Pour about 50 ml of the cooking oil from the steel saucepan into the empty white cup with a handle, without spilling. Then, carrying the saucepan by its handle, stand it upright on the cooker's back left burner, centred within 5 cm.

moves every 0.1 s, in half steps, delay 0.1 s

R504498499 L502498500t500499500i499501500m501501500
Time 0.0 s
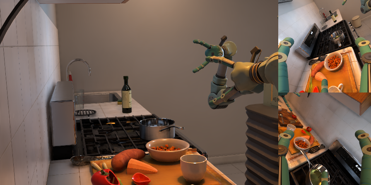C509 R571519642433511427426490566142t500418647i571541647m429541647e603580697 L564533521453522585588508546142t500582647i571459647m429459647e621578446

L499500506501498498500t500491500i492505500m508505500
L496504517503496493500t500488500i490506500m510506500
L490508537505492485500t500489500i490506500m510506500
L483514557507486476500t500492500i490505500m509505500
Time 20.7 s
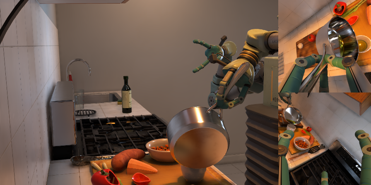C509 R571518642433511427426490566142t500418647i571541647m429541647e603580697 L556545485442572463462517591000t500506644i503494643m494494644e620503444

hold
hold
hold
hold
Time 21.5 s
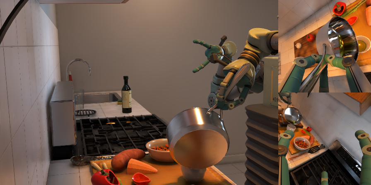C509 R571519642433511427426491566142t500418647i571541647m429541647e604580697 L556545484442573464462514591000t500506644i503494643m494494644e621505443

hold
hold
hold
hold
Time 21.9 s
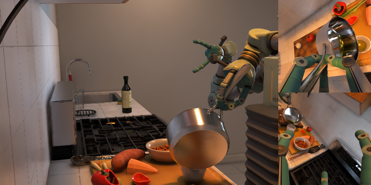C509 R571519642433511427426491566142t500418647i571541647m429541647e604580697 L556546484442573464462514591000t500506644i503494643m494494644e621505443

hold
hold
hold
L504492501
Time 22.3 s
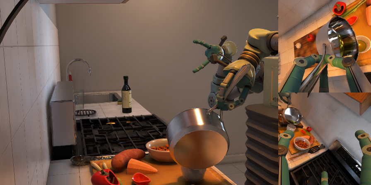C509 R571519642433511427426491566142t500418647i571541647m429541647e604580697 L556546484442573464462514591000t500506644i503494643m494494644e621505443

hold
hold
L505494495505500503500
L505496486509500504500
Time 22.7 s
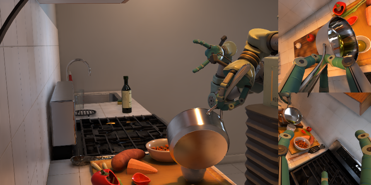C509 R571519642433511427426491566142t500418647i571541647m429541647e604580697 L556546484442573465462514591000t500506644i503494643m494494644e621505442

L503498477517500502500
L502502467523500503500
L503506458531500503500
L503508450540500503500
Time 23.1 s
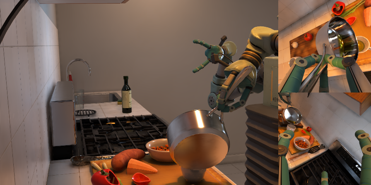C509 R571519642433511427426491566142t500418647i571541647m429541647e604580697 L555547480442577473462504592000t500505644i503494643m494494644e627511437

L502508446544502502500
L501506444546502504500
L502504446546502504500
L503502450548500503500
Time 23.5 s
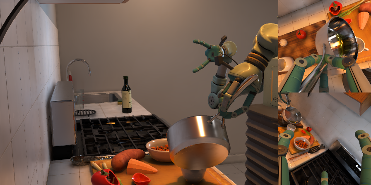C509 R571518642433512427426490566142t500418647i571541647m429541647e604580697 L555550472443582492462483591000t500505644i503494643m494494644e638521431

L504498454548500503500
L501496459548500505500
L497490470550500505500
L490488484550500505500
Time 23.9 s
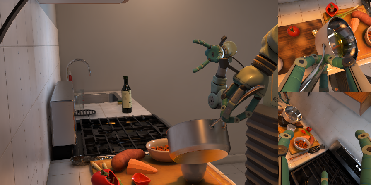C509 R571518642433512427426490566142t500418647i571541647m429541647e603580697 L554551466443581513462460584000t500505644i503494643m494493644e646528428

L479490509550500503500
L469500536550500503500
L456514568548500503500
L448526594546498504500
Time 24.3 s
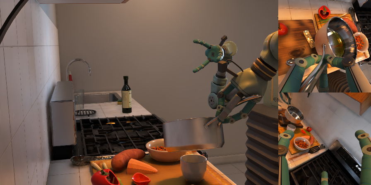C509 R572518641433512427426490566142t500418647i571541647m429541647e603580697 L550551470444576533462441571000t500505644i503493643m494493644e645531428

L442532612542498503500i473521472
L440534623540498503500e425528520
L441532627535498502500
L442530629533498502500
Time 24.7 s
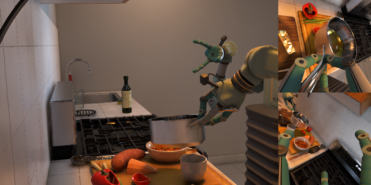C509 R571518642433512427426490567142t500418647i571541647m429541647e604580697 L540557489444569546460429558000t500505644i503493643m494493644e634535430

L444526630528498504500
L443522633526498504500
L443512634
L444502636514496505500
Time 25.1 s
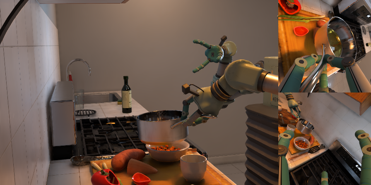C509 R571519642433512427426491567142t500418647i571541647m429541647e604580697 L530562509443563553459423549000t500504644i503493643m494493644e619539437

L444494636t500477483
L444492636507496504500e393498578
L444492636505496505500
L446492636505496505500
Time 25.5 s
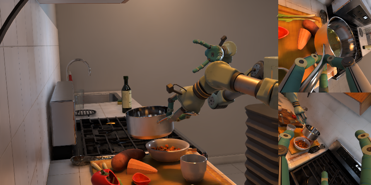C509 R571519642433512427426491567142t500418647i571541647m429541647e604580697 L520563531442562553458422547000t500504644i503493643m494493644e601538449

L446494636505496505500
L445494634505496505500
L445496634505494505500
L445496634505494505500
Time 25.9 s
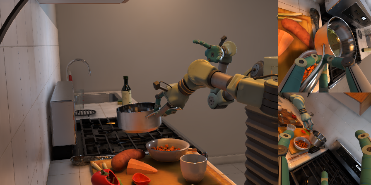C509 R571519642433511427426491567142t500418647i571541647m429541647e604580697 L511563553441562551457422546000t500504644i503493643m494493644e586537466

L447498634505494505500
L447500634505494505500
L449504633505494505500
L449508633505494505500
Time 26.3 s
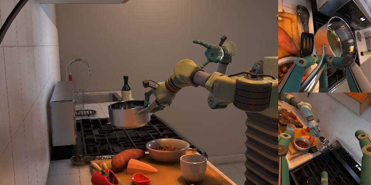C509 R571519642433511427426491567142t500418647i571541647m429541647e603580697 L501564574440562550456422544000t500504644i503493643m494493644e576537486

L449514633505494505500
L449522631503494505500
L452534628503494505500
L456550619505494505500
